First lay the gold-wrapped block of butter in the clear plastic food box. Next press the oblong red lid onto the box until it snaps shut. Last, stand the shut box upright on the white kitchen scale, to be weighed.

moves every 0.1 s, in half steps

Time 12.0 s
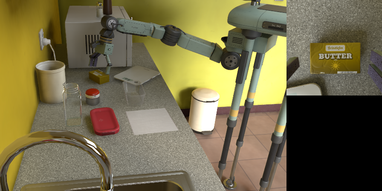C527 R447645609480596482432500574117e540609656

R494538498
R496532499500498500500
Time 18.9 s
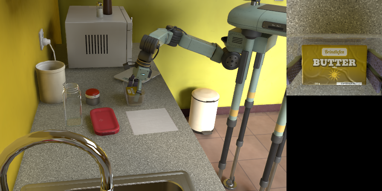C527 R493652559474596494479500598105e541606646

R500474500
R502452501
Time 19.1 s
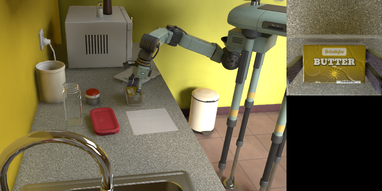C527 R493650559474596494479500598105e541605646

R502436501
R500436500
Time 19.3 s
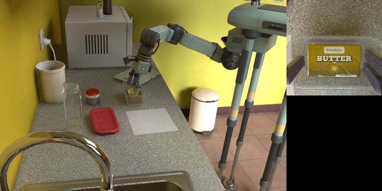C527 R493643559474596494479500598105e542602645

R498450499
R500470500
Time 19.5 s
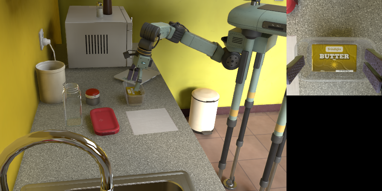C527 R493638559474596494479500598105e543600644

R500486500
R500498500
